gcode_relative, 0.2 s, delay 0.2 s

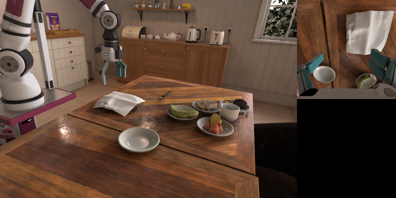R 696 188 163, -1 0 -100, 0 100 0, 120. Camera 1187 -468 422, -40 83 -39, 90 44 4

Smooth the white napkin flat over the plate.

M2
